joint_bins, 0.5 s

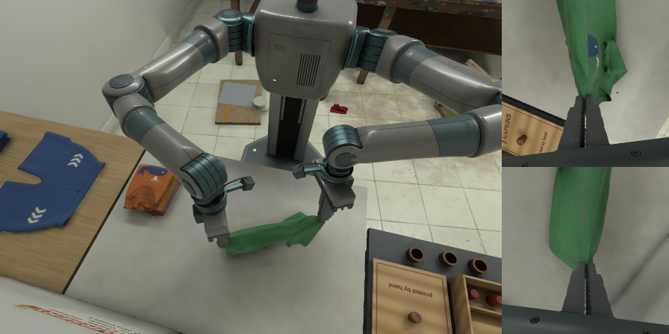R joints 96 24 -87 85 -92 87 -57, 710 -79 186, 17 9 -98, 87 46 19, 4. L joints 111 35 -105 115 -86 84 15, 577 169 186, 17 9 -98, -87 -46 -19, 4. Torso joints 647. Base. Camera 882 56 875, -50 -15 -85, -25 97 -2

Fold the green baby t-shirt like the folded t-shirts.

141 128 137 128 129 129 127 10 145 128 135 127 132 143 129 10 128 128 128 128
